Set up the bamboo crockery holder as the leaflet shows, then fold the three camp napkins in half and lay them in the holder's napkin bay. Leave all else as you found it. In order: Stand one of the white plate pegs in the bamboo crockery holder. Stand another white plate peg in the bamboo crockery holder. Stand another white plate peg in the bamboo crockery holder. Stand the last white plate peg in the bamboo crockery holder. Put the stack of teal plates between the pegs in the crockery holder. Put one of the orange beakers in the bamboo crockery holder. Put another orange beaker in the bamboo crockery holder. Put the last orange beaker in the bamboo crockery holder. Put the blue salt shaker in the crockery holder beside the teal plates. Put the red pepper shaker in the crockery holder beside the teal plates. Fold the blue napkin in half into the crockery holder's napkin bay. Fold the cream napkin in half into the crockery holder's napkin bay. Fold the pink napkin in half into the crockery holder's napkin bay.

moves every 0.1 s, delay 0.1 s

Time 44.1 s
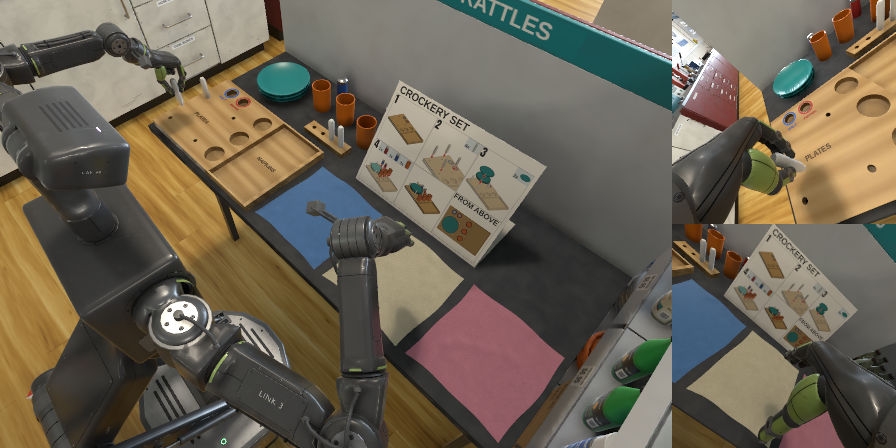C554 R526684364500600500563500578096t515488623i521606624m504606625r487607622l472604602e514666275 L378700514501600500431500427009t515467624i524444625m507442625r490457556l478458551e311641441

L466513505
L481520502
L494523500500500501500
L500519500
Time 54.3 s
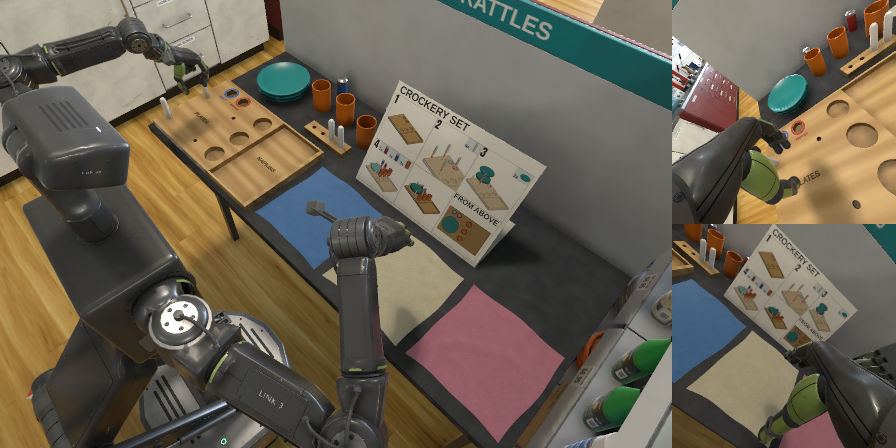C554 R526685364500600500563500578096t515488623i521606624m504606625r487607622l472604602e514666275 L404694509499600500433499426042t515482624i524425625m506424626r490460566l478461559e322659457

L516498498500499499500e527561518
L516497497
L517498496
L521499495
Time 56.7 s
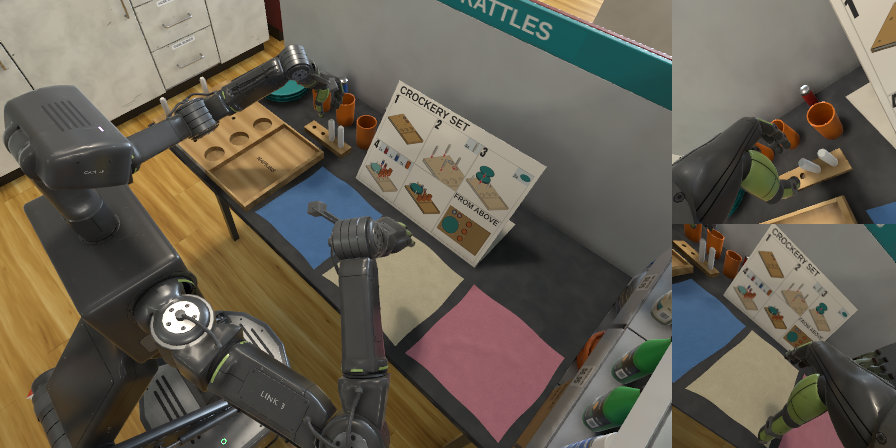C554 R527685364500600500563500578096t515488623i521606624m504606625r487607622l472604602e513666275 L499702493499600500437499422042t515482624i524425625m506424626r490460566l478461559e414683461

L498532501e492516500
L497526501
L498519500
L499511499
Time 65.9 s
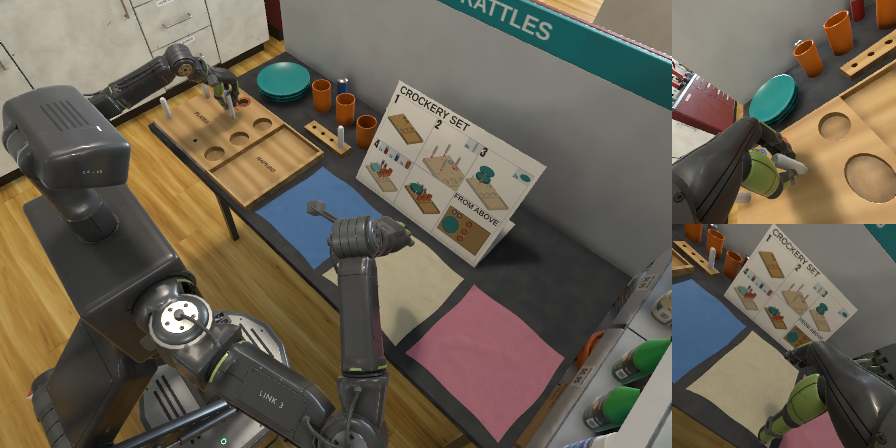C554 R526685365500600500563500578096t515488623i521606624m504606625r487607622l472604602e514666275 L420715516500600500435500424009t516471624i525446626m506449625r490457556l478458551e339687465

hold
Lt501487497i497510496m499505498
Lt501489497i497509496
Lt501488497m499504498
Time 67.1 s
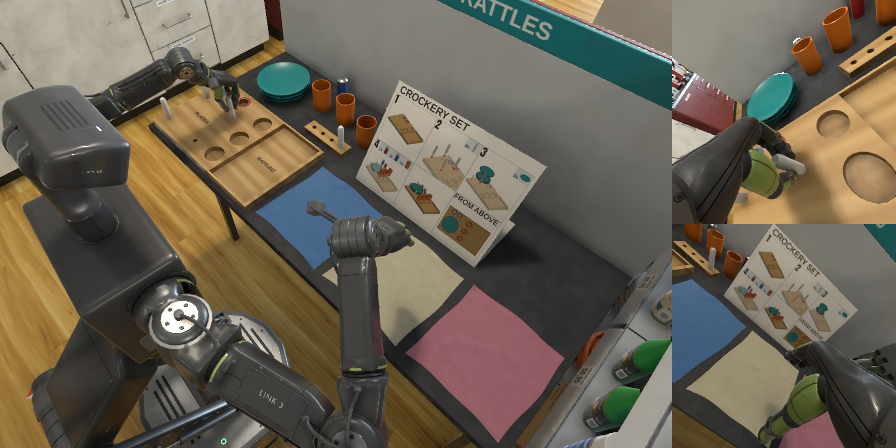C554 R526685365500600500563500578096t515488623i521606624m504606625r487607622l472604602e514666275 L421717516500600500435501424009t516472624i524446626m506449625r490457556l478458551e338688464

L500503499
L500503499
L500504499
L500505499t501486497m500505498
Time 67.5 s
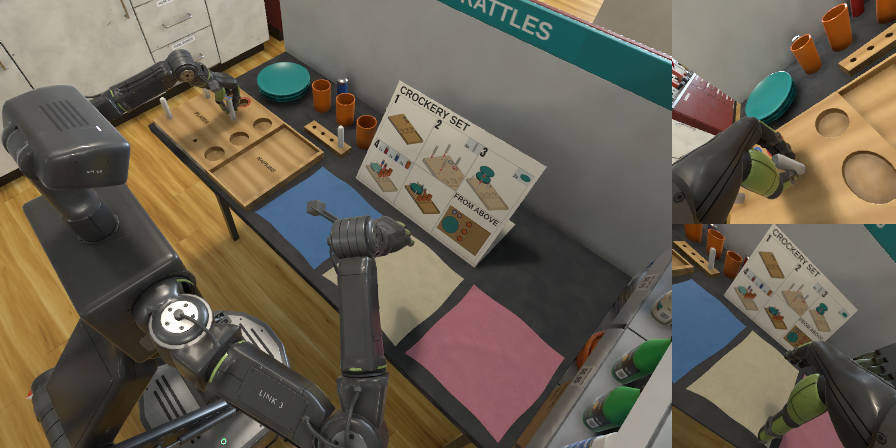C554 R526685365500600500563500578096t515488623i521606624m504606625r487607622l472604602e514666275 L421719516501600501435501424009t516472624i524446626m506449625r490457556l478458551e338688464

L500499500500500500500t501484496i498510496m500505497
L500499499t502482495m499506497
hold
Lt502483495m499507496
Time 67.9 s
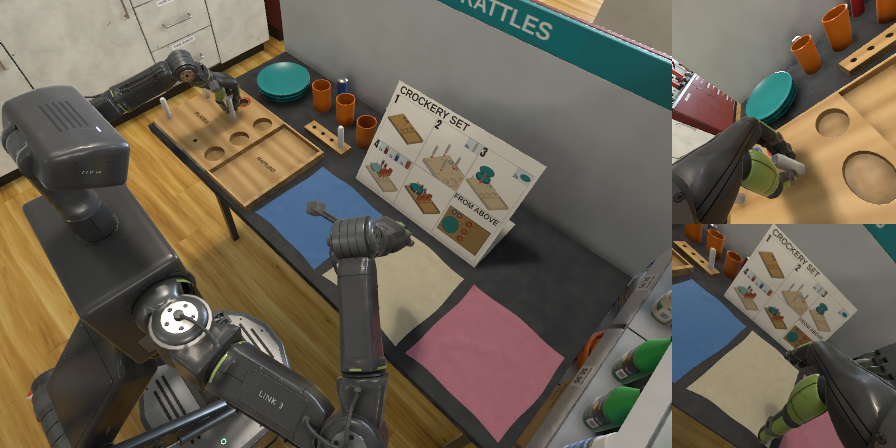C554 R526685365500600500563500578096t515488623i521606624m504606625r487607622l472604602e514666275 L421719516501600501435501424009t515471624i525447625m506449625r490457556l478458551e338688464

Li496511496
hold
Lt503485496i497511496m500506497
L500499499499500500500t501492498i499505498m500503499
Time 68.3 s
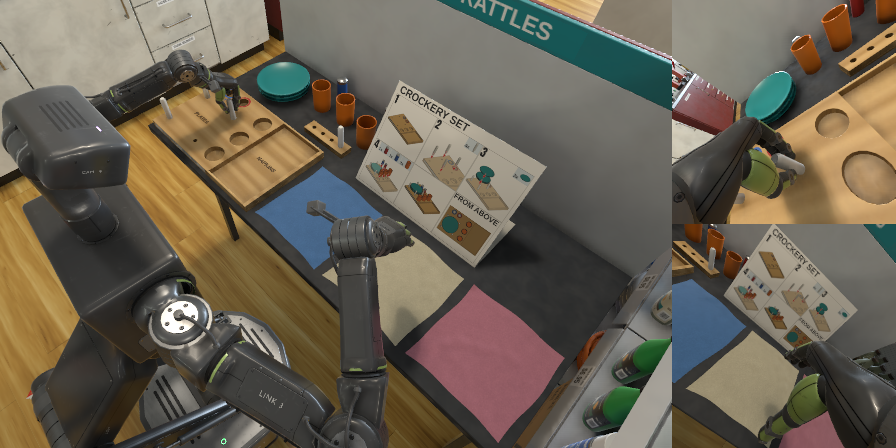C554 R526685365500600500563500578096t515488623i521606624m504606625r487607622l472604602e514666275 L421719516501600501435501424009t515471624i524446626m506449625r490457556l478458551e338688464

Lt500501500i501500500m500499500
Lt500502500i500498500m500498500
Lt500504500i500495500m500496500
Lt500511500i501484500m500485500r500502502l500501502
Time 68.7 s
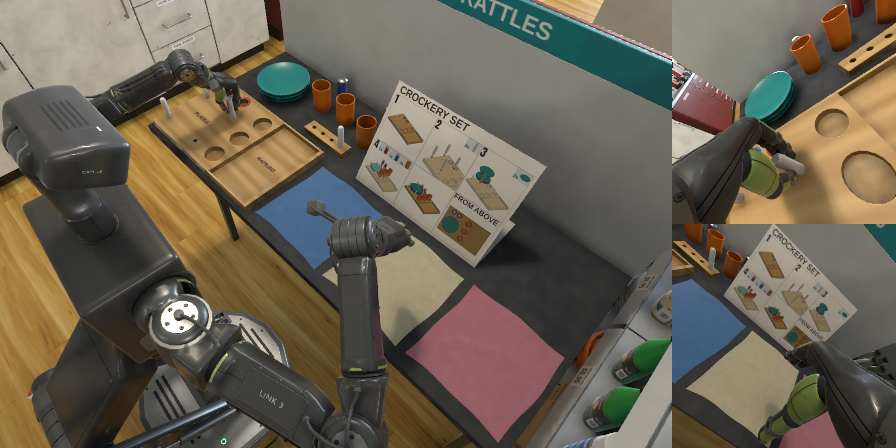C554 R526685365500600500563500578096t515488623i521606624m504606625r487607622l472604602e514666275 L421719516501600500435500424012t515473624i525444626m506448625r490457556l478458551e338688464

Lt500514500i499483499m500478499r500501504
Lt500507500i499485499m500482500r500502507l501502505
Lt500499500i499493499r500501506l501501503
Li499498500r500500504l501502504
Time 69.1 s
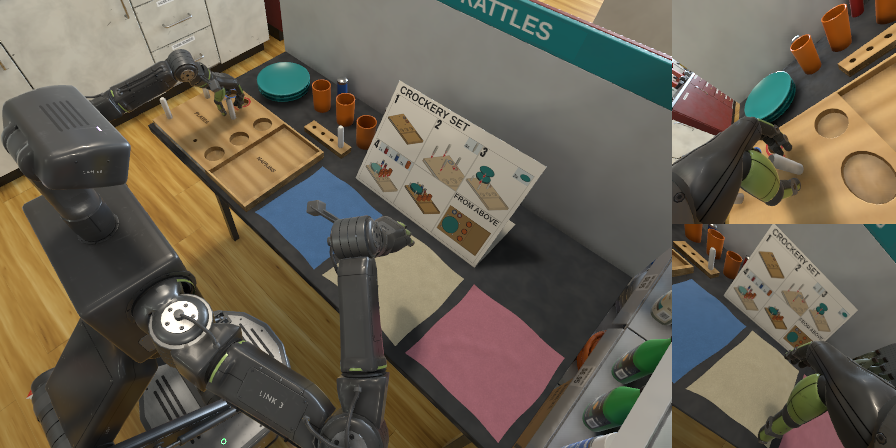C554 R526685365500600500563500578096t515488623i521606624m504606625r487607622l472604602e514666275 L421719516501600500435500424043t515484624i524427625m506427625r490459561l478460555e338688464

Lr500500502l501502503
Lr500500502
Ll500500502
Lr500500502
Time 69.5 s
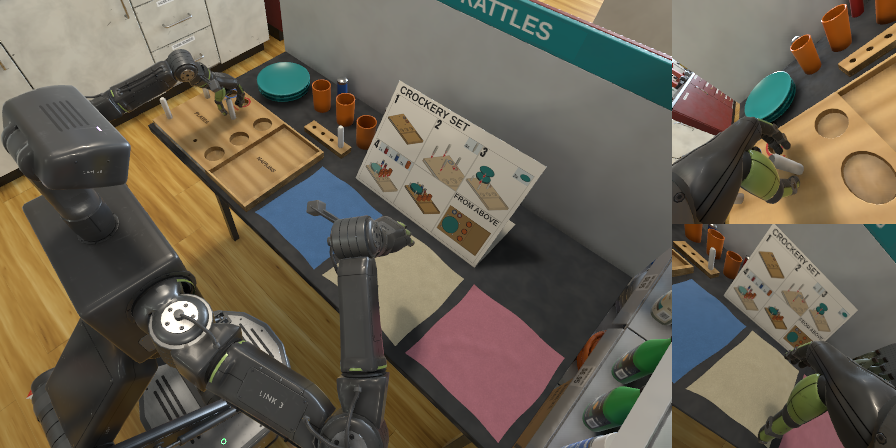C554 R526685365500600500563500578096t515488623i521606624m504606625r487607622l472604602e514666275 L421719516501600500435500424040t515481624i523426625m506426625r490459564l479462558e338688464

hold
hold
L499490499
L499479499
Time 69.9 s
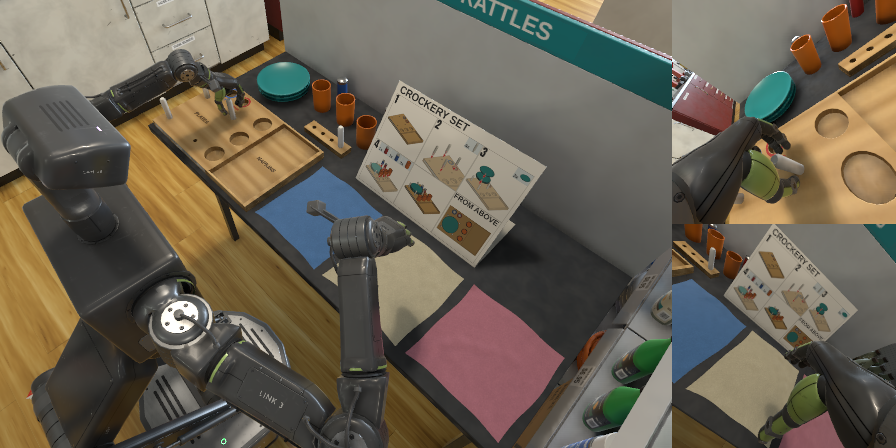C554 R526685365500600500563500578096t515488623i521606624m504606625r487607622l472604602e514666275 L421719516501600500435500424040t515481624i523426625m506426625r490459566l479461559e338688464

L499466499
L502458498
L511459495
L522466491
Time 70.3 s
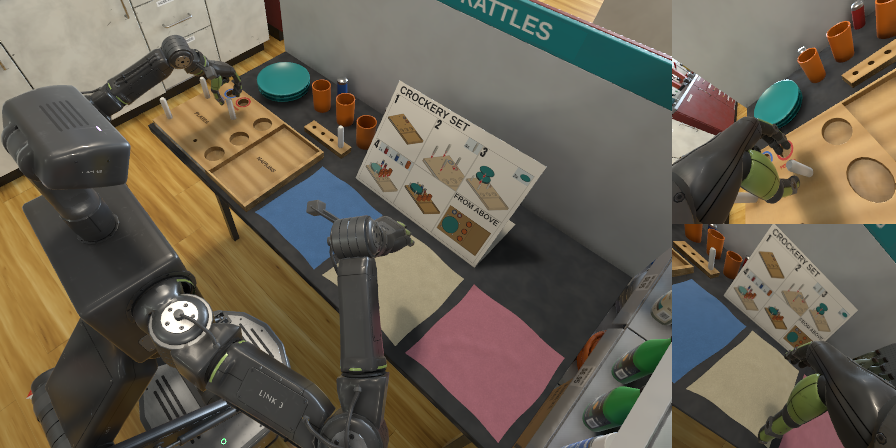C554 R526685365500600500563500578096t515488623i521606624m504606625r487607622l472604602e514666275 L421704516501600500435501424040t515481624i523426625m506425625r490459566l479461559e343685467

L532477488500498501500
L538485485500496501500
L541491484500495500500
L542494484501494500500
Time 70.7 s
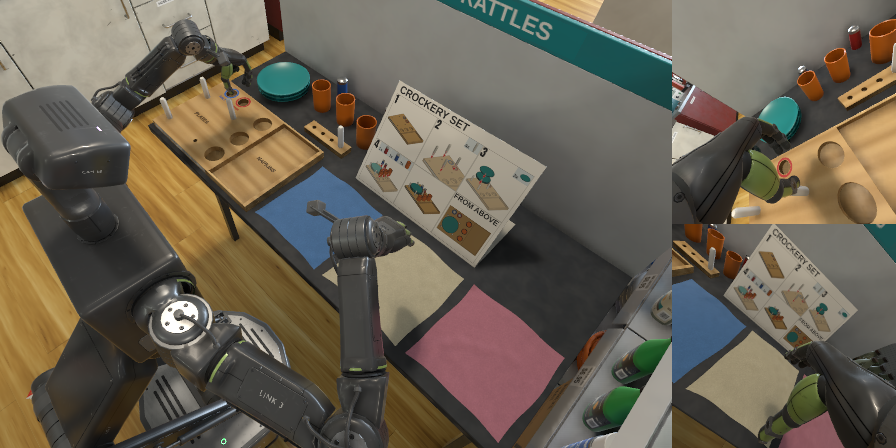C554 R526685365500600500563500578096t515488623i521606624m504606625r487607622l472604602e514666275 L436695510500600500438500422040t515481624i523426625m506425625r490459566l479461559e361687472

L542496483501494500500
L542497483500495500500
L542498484500496500500
L542499484500496500500
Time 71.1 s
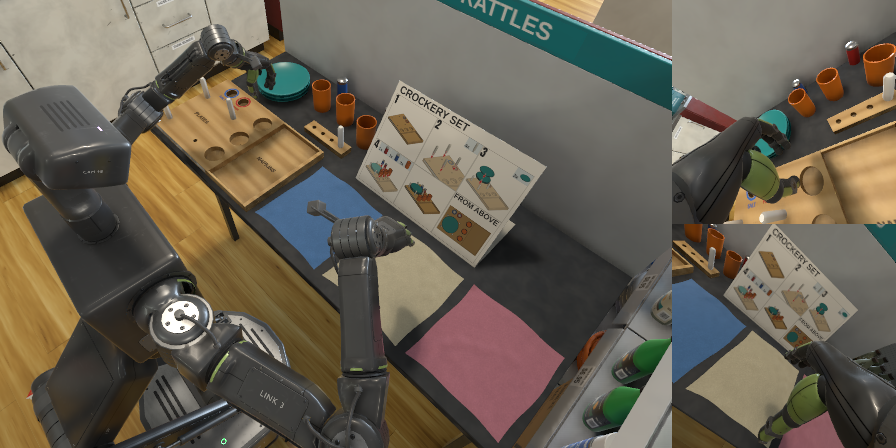C554 R526685365500600500563500578096t515488623i521606624m504606625r487607622l472604602e514666275 L454694504500600500444500417040t515481624i523426625m506425625r490459566l479461559e380687472

L542499484501495499500
L542499484501495499500
L542499484500496500500
L541500484500496500500
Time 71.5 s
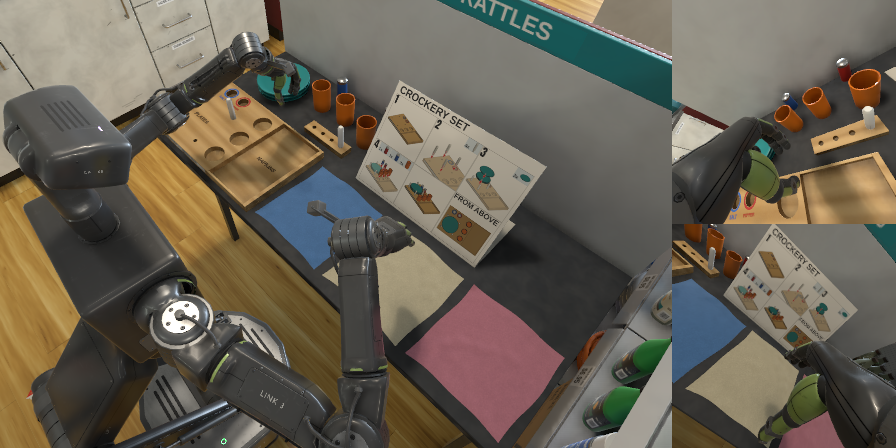C554 R526685364500600500563500578096t515488623i521606624m504606625r487607622l472604602e514666275 L473694497500600500450500413040t515481624i523426625m506425625r490459566l479461559e398685468

L541501484501495500500
L542502484501495499500
L542503484500494499500e537487481
L540507485500494500500
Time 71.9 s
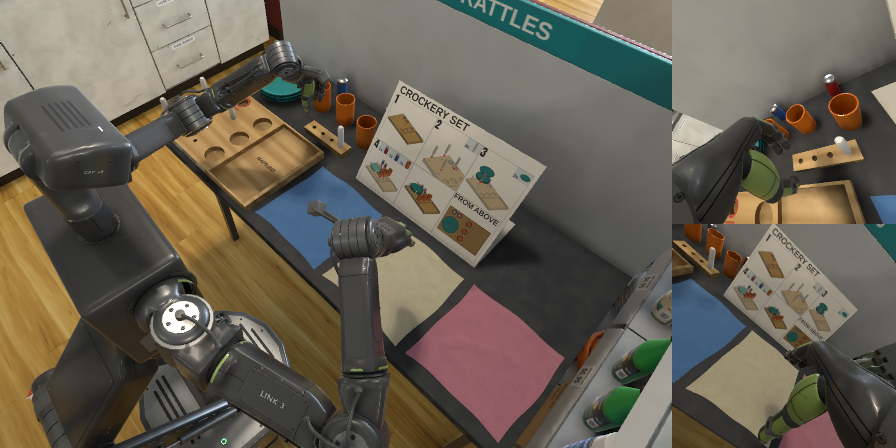C554 R526685364500600500563500578096t515488623i521606624m504606625r487607622l472604602e514666275 L489695492500600500456500410040t515481624i523426625m506425625r490459566l479461559e411682463

L536514487
L530523489501499499500
L517531493
L504536498
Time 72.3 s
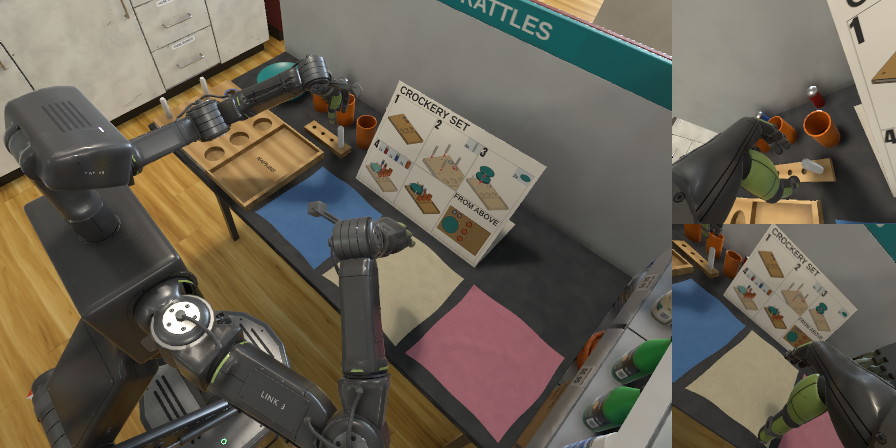C554 R527685364500600500563500578096t515488623i521606624m504606625r487607622l472604602e514666275 L507702485499600501461500408040t515481624i523426625m506425625r490459566l479461559e424681453

L498533501
L498527501
L499520500
L499514499
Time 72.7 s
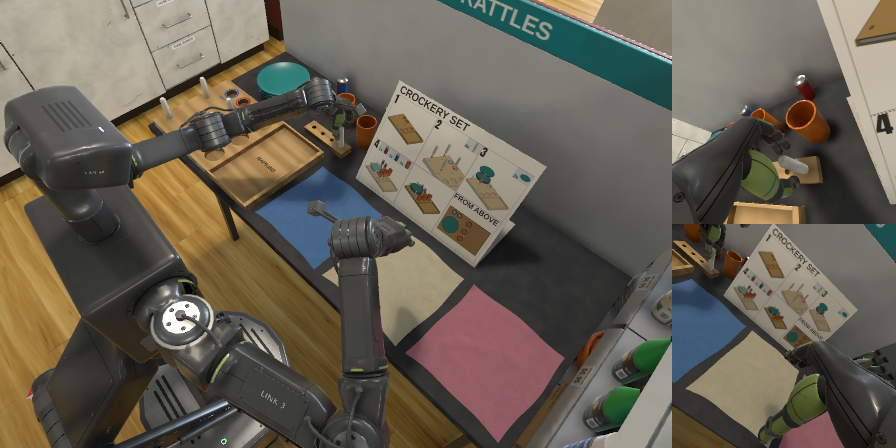C554 R526685364500600500563500578096t515488623i521606624m504606625r487607622l472604602e514666275 L507716485500600501461501408040t515481624i523426625m506425625r490459566l479461559e423687453

L498506500
L498502500
hold
hold
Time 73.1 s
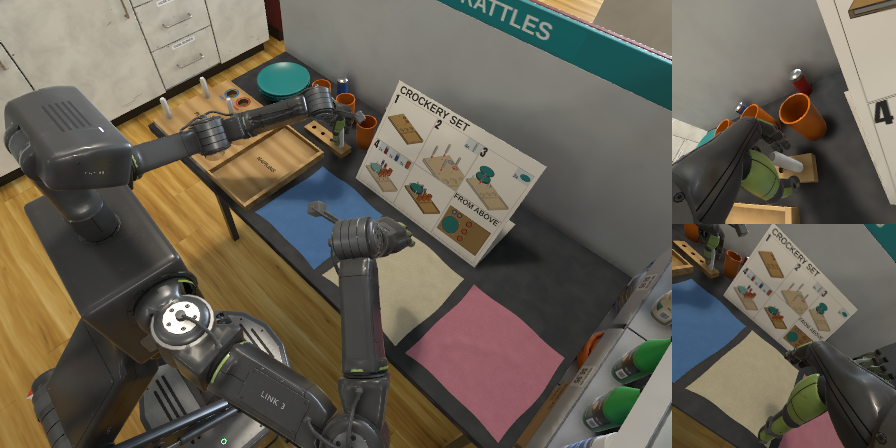C554 R526685364500600500563500578096t515488623i521606624m504606625r487607622l472604602e514666275 L507719485500600501461501408040t515481624i523426625m506425625r490459566l479461559e422689453

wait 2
L498498500
L498498501
L498499501
hold
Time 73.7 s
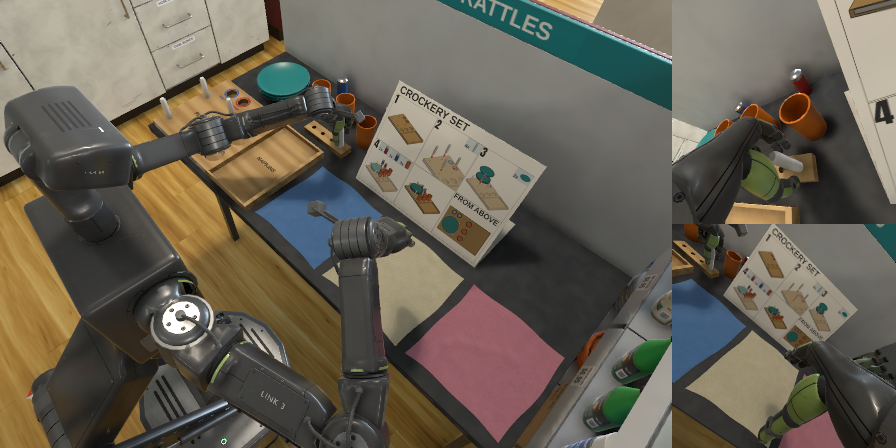C554 R526685364500600500563500578096t515488623i521606624m504606625r487607622l472604602e514666275 L507719485500600501461501408040t515481624i523426625m506425625r490459566l479461559e422689453

hold
Lt500495500i500505500m500505500
hold
Li500505500m500505500
Lt500496500i500505500m500505500
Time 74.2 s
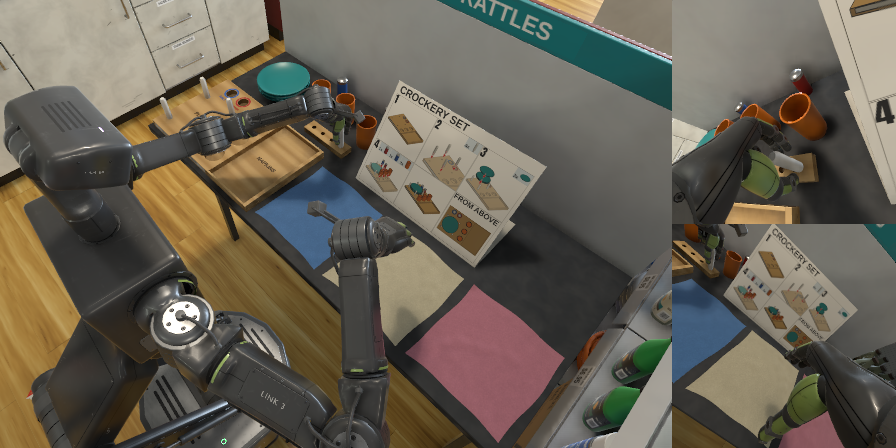C554 R526685364500600500563500578096t515488623i521606624m504606625r487607622l472604602e514666275 L507719485500600501461501408031t515476624i523431625m506430625r490459566l479461559e422689453

Lt500496500i500505500m500505500
Lt500496500i500505500m500505500
Lt500496500i500505500m500505500
Lt500496500i500505500m500505500
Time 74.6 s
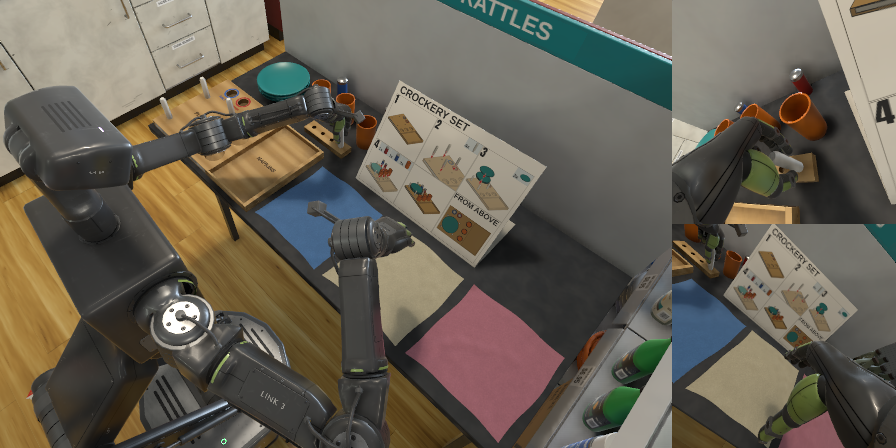C554 R526685364500600500563500578096t515488623i521606624m504606625r487607622l472604602e514666275 L507719485500600501461501408022t515472624i523436625m506436625r490459566l479461559e422689453

Lt500496500i500505500m500505500
Lt500496500i500505500m500505500
Lt500495500i500505500m500505500
Lt499500500i500501500m500503500
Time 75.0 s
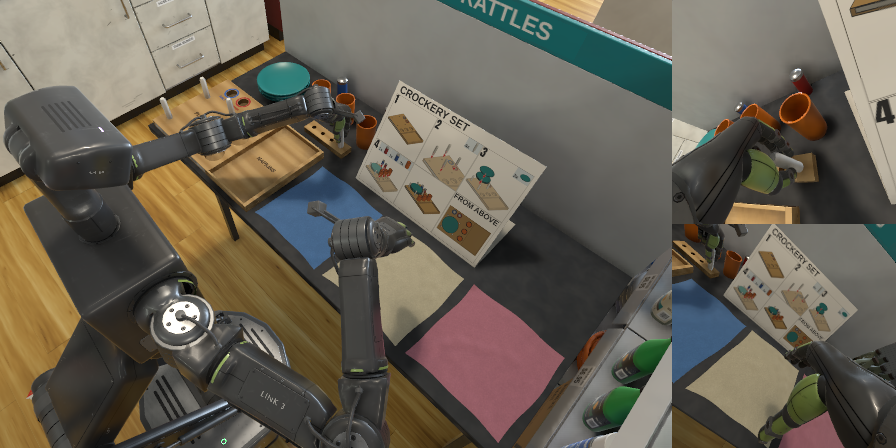C554 R526685364500600500563500578096t515488623i521606624m504606625r487607622l472604602e514666275 L507719486500600501461501408013t515469625i524442626m506441626r490459566l479461559e422689453

Lt500493498i499503499m500503498r500500499
Lt501486495i499505497m500505496r500500497l501499498
Li499505498m500505497
Lt501487496i499506498m500506498r500500497l501499497
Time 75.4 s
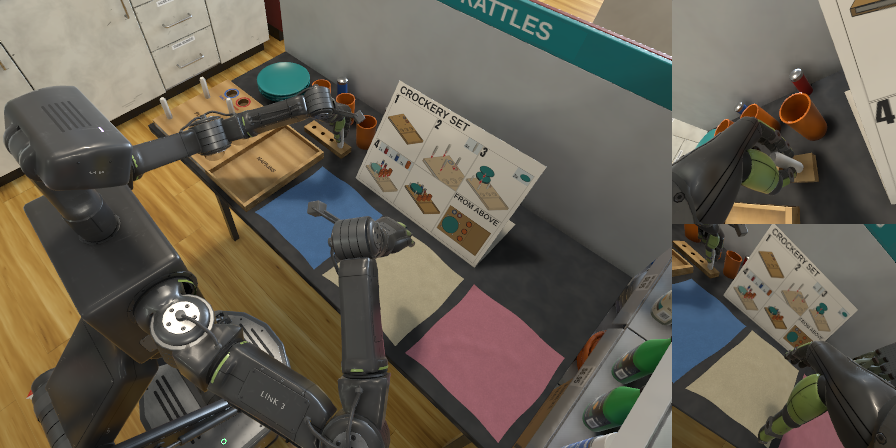C554 R526685364500600500563500578096t515488623i521606624m504606625r487607622l472604602e514666275 L507719486500600501461501408010t515467624i524442625m506442625r490459564l479461558e422689453

Li499507498r500500497
Lt501489497m500507497l500500498
Lr500500497l500500498
hold
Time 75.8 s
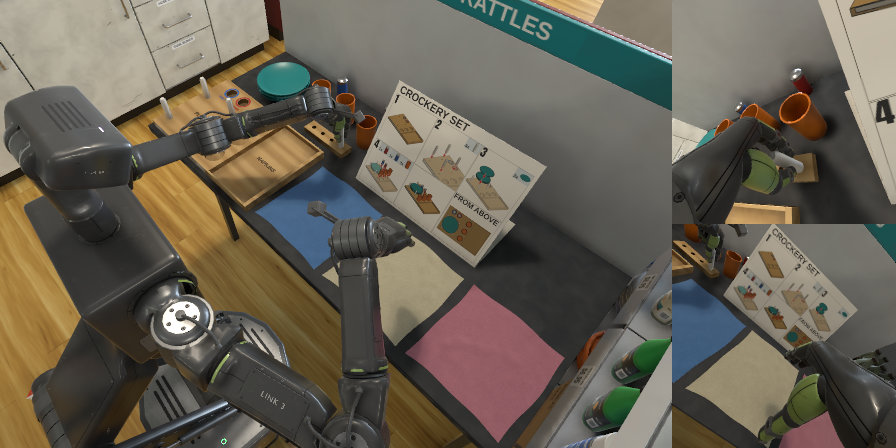C554 R526685364500600500563500578096t515488623i521606624m504606625r487607622l472604602e514666275 L507719485500600501461501408010t516467624i524442625m507442625r490459561l479460555e422689453

Lr500500497l500499498
L498496500
L498492500r500499497l500499498
L499486500
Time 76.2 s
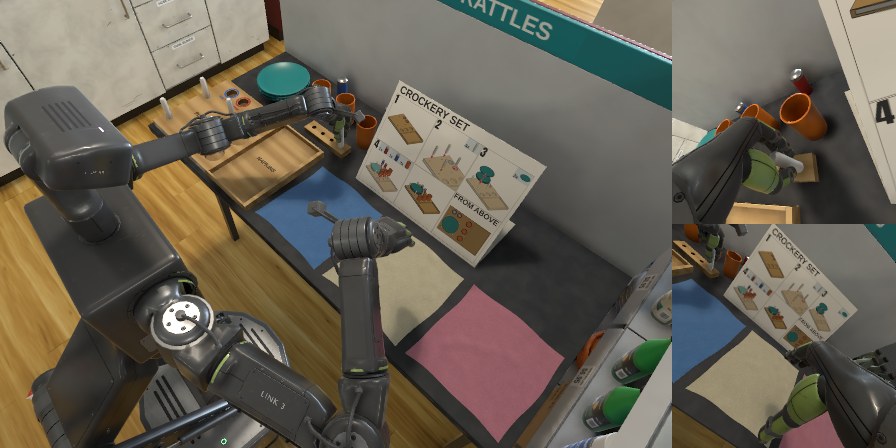C554 R526685364500600500563500578096t515488623i521606624m504606625r487607622l472604602e514666275 L507718485500600501461501408010t516467624i524442625m507442625r490459558l479459553e422688453

L499481500
L498475500r499499499l500499499
L498469500
L490470500e498485507
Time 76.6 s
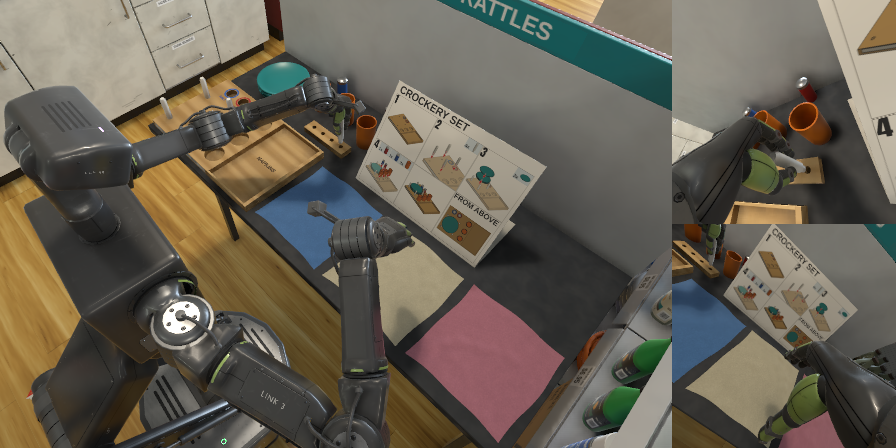C554 R526685364500600500563500578096t515488623i521606624m504606625r487607622l472604602e514666275 L507708486500600501461501408010t516467624i524442625m507442625r490458556l478458551e424683453

L476475501
L462483503500501500500t501487496r500499499
L456489503499502500500t501485495i498507497m499507497
L455494503499504501500t501483495i498508497m499508497
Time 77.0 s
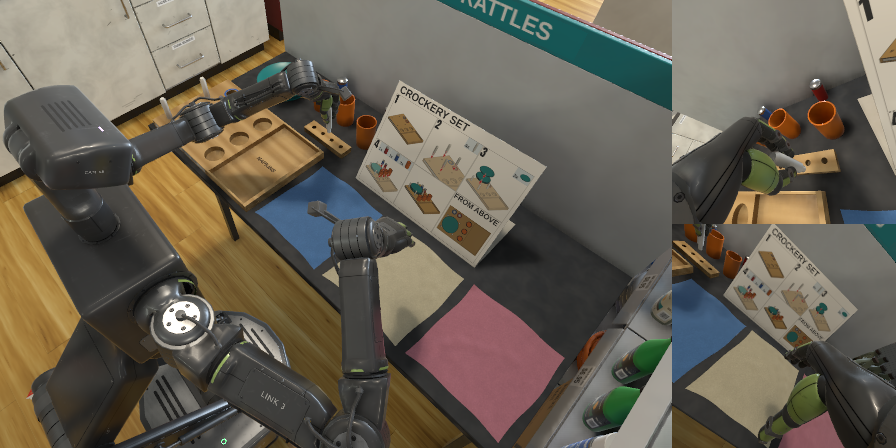C554 R526685364500600500563500578096t515488623i521606624m504606625r487607622l472604602e513666275 L494700486500600501459501409010t516467624i524442625m506442625r490457556l478458551e413685461

L455496502499506501500i498509497m499508496
L455497502499506501500
L454497502499506500500
L454498502500506500500
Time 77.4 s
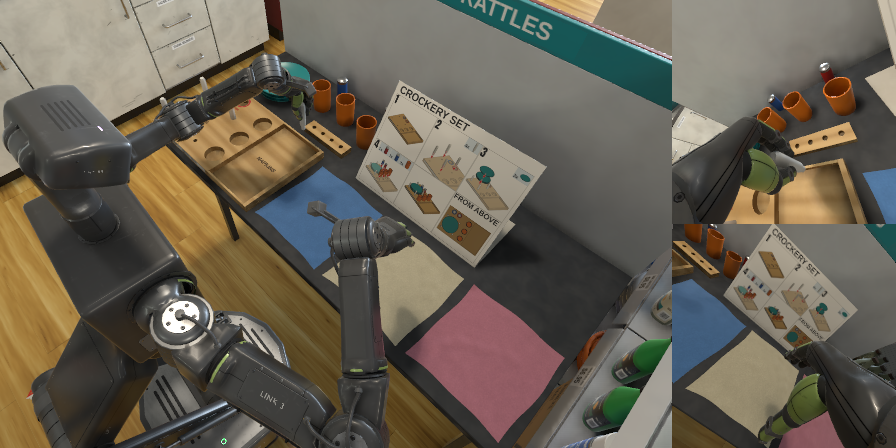C554 R526685364500600500563500578096t515488623i521606624m504606625r487607622l472604602e513666274 L475699487500600500452500412009t516467624i524442625m506443625r490457556l478458551e397690467

L454499502500505501500
L455499502499505501500e457503509
L455499502499505500500
L455500502499505500500
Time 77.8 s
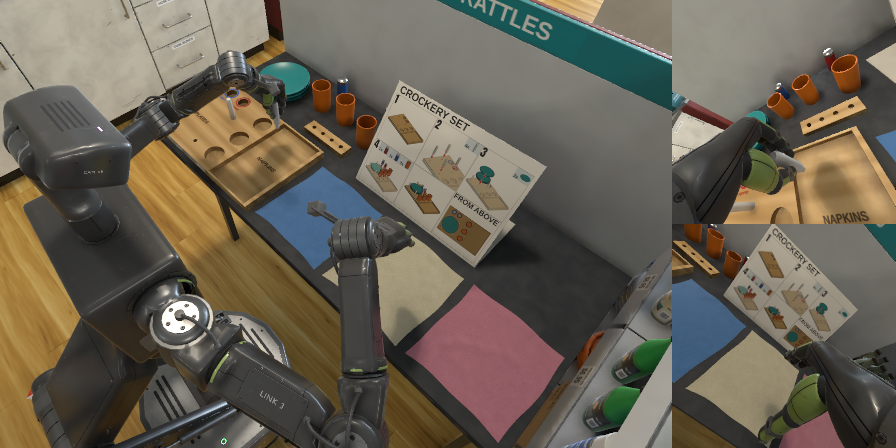C554 R526685364500600500563501578096t515488623i521606624m504606625r487607622l472604602e514666275 L456698487500600500445500416009t516467624i524442626m506443625r490457556l478458551e378692471

L455499502500504501500
L455499502500504501500
L455499502499504500500
L455500502499505500500
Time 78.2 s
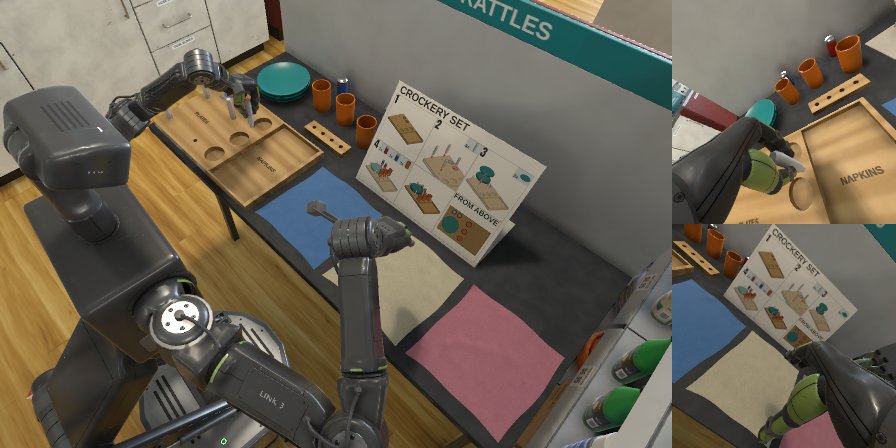C554 R526685364500600500563500578096t515488623i521606624m504606625r487607622l472604602e514666275 L437699488500600500440500420009t516467624i524442626m506443625r490457556l478458551e357691470

L456500502499505500500
L463499502500504500500
L474499501500503500500
L483499500
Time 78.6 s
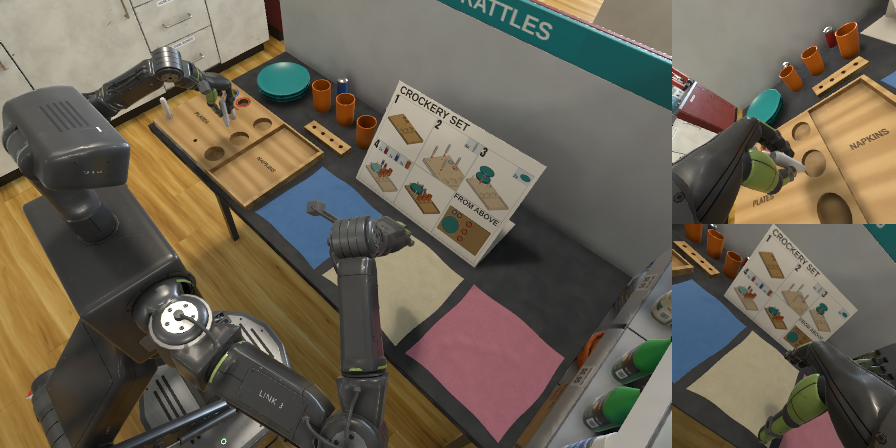C554 R526685365500600500563500578096t515488623i521606624m504606625r487607622l472604602e514666275 L422699489500600500436501423009t516467624i524442626m506443625r490457556l478458551e340686466

L486500500499502501500e476478492
L485500501500502501500e472464490
L484499501500502500500e466438484
L484500499500503500500
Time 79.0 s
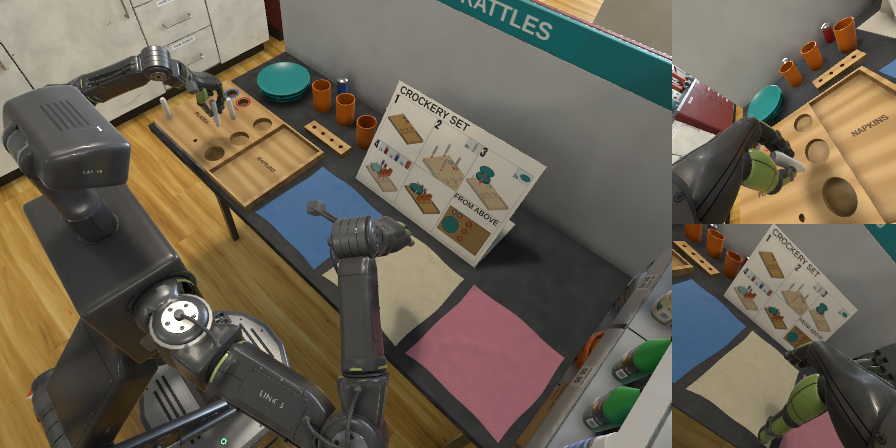C554 R526685365500600500563501578096t515488623i521606624m504606625r487607622l472604602e514666275 L415699489499600500433499425009t516467624i524442626m506443625r490457556l478458551e324668460

L480499499500503500500t501483494m500507497e477413470
L475501500499503499500e482435467
L470502502499503499500
L464506503
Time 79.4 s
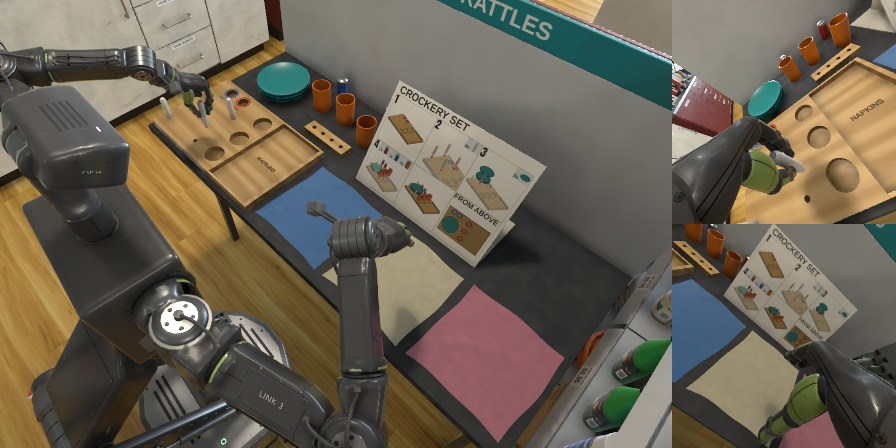C554 R526685364500600500563500578096t515488623i521606624m504606625r487607622l472604602e514666275 L405700489500600499429499429009t515466624i524442626m506443625r490457556l478458551e316639447

L464511503500500499500
L477518501
L491523500
L498521500500500501500
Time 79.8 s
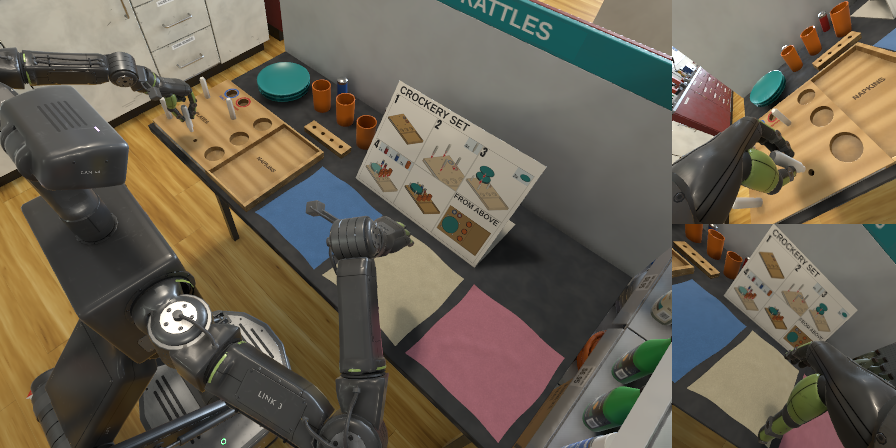C554 R526684364500600500563500578096t515488623i521606624m504606625r487607622l472604602e514666275 L394707490501600499429500429009t515466624i524442626m506443625r490457556l478458551e313635440

L500514501
L501506500
hold
hold
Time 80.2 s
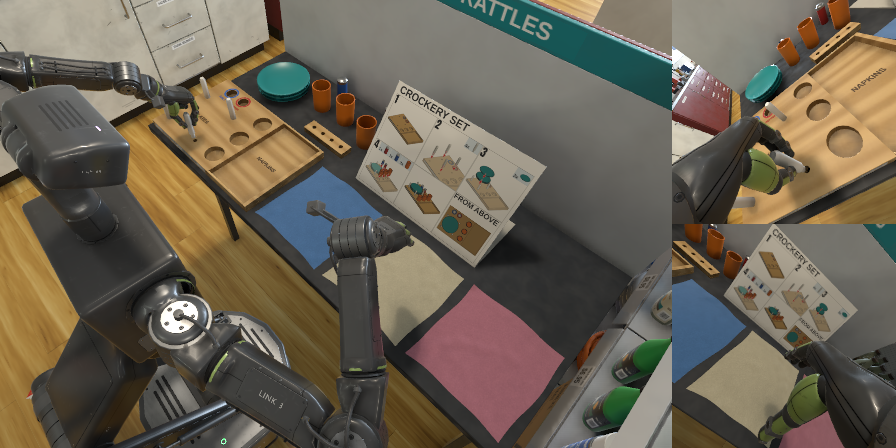C554 R526684364500600500563500578096t515488623i521606624m504606625r487607622l472604602e514666275 L394711490500600499429500429009t515466624i524442626m506443625r490457556l478458551e313636441

hold
L500500500
L501500500
hold
hold
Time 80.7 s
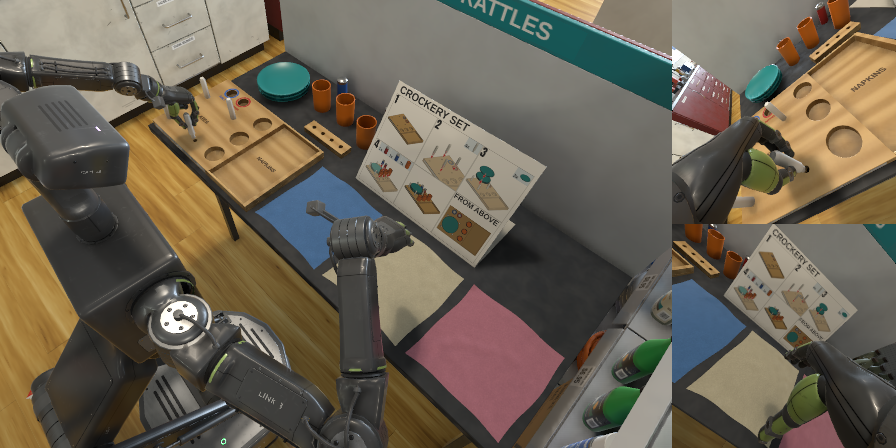C554 R526684364500600500563500578096t515488623i521606624m504606625r487607622l472604602e514666275 L395712490500600499429500429009t515466624i524442626m506443625r490457556l478458551e313636441

hold
L500501499501500499500
L500502498501500497500
L500503498i498510496m500507497
L500504499501500499500
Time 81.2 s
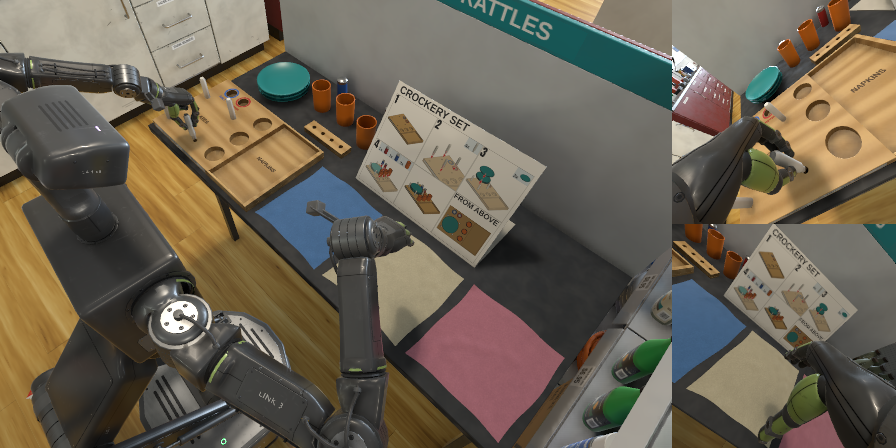C554 R526684364500600500563500578096t515488623i521606624m504606625r487607622l472604602e514666275 L395713489502600500429502429009t515466624i524442626m506443625r490457556l478458551e313636440

L501504499
L501504499
L500504500
L500504500
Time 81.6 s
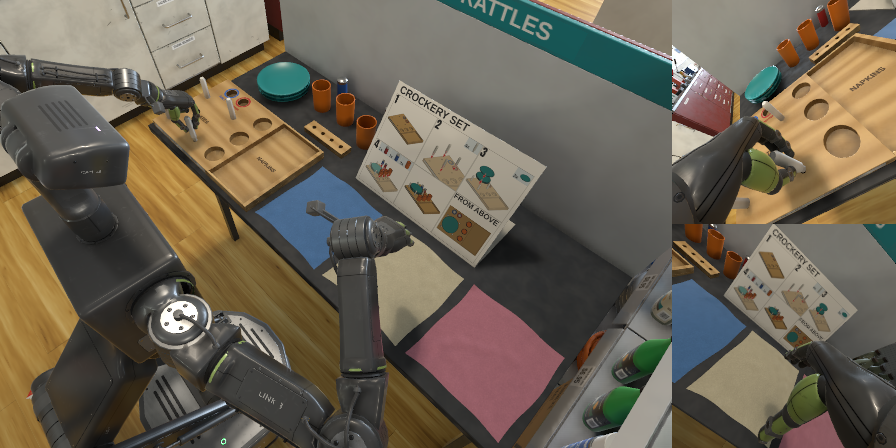C554 R526684364500600500563500578096t515488623i521606624m504606625r487607622l472604602e514666275 L395715489503600501429503429009t515466624i524442625m506443625r490457556l478458551e313637441

L500504500
L500504500
L500504500
L500504500
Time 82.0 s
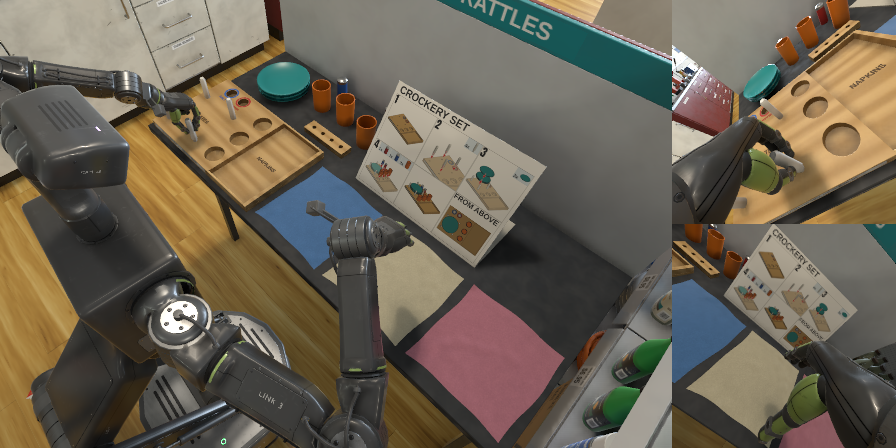C554 R526684364500600500563500578096t515488623i521606624m504606625r487607622l472604602e514666275 L395717489503600501429503429009t515466624i524442625m506443625r490457556l478458551e313638442

L500504500
L500504500
L500504500
L500503500
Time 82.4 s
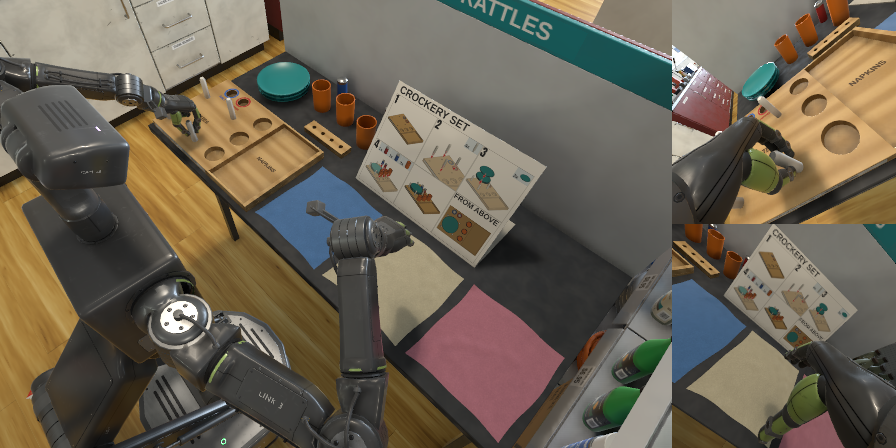C554 R526684364500600500563500578096t515488623i521606624m504606625r487607622l472604602e514666275 L395719489503600501429503429009t515466624i524442625m506443625r490457556l478458551e313639443

L500504499
L500505499
L500499500
hold
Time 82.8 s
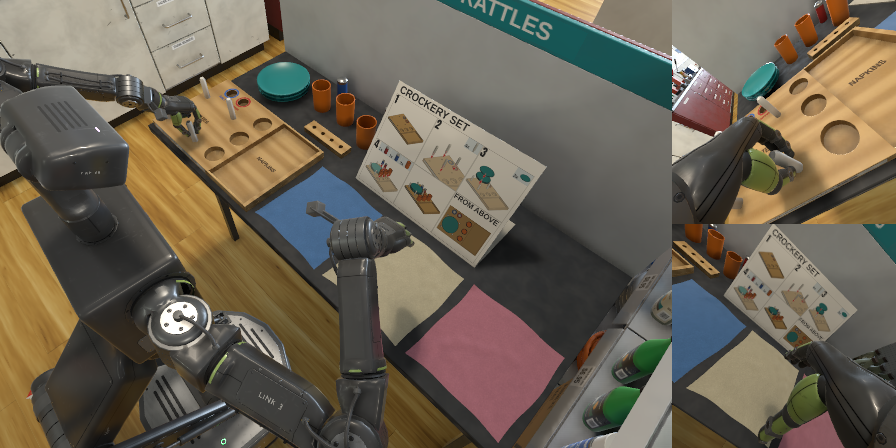C554 R526684364500600500563500578096t515488623i521606624m504606625r487607622l472604602e514666275 L395719489503600501429503429009t515466624i524442625m506443625r490457556l478458551e313639443

hold
hold
hold
hold
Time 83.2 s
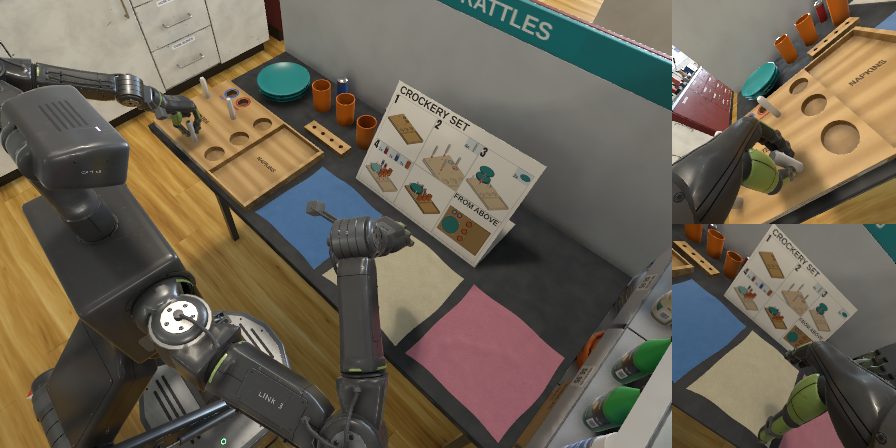C554 R526684364500600500563500578096t515488623i521606624m504606625r487607622l472604602e514666275 L395719489503600501429503429009t515466624i524442625m506443625r490457556l478458551e313639443

Lt501488496i498508497m500505498
Lt500496499i499503499m500502499
Lt500501500i500499500m500499500
Lt500503500i500497500m500497500
Lt500504500i500495500m500495500
Lt500517499i500487499m500485499r500502504l501502503
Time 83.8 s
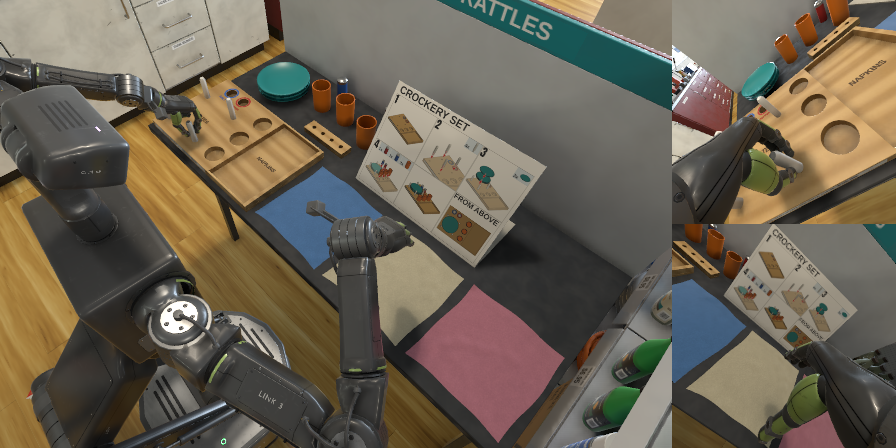C554 R526684364500600500563500578096t515488623i521606624m504606625r487607622l472604602e514666275 L395719489503600501429503429014t515469624i524440625m506440625r490457556l478458551e313639443

Lt500516500i500482500m500481500r500501504l500501503
Lt500511500i500486500m500486500r500502507l501502505
Ll500501503
Lm500499500r500500504l500500502
